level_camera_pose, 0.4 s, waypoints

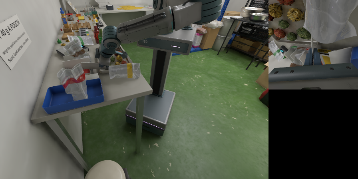R -183 347 605, -41 79 44, 3 50 -87, 3. Base. Camera 1236, 0 66 75, 100 0 0
R454587401459579544503550413003 B500500500

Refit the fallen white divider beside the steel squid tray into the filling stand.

R454586402459580544503550414000
